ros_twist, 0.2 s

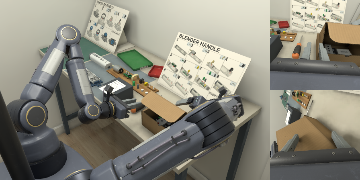R 618 -37 105, -1 82 -57, 53 -48 -70, 96. L 473 124 125, 97 -1 -24, -1 -100 1, 22. Base. Camera -49 -554 766, 50 66 -56, 78 -62 -3

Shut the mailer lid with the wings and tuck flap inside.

right_twist: {linear: {x: -0.001, y: 0.002, z: 0.000}, angular: {x: 0.00, y: 0.00, z: 0.00}}
right_gripper: {position: 0.096}
left_twist: {linear: {x: -0.016, y: 0.015, z: 0.169}, angular: {x: 0.04, y: 0.43, z: -0.30}}
left_gripper: {position: 0.022}
cmd_vel: {linear: {x: 0.000, y: 0.000}, angular: {z: 0.00}}
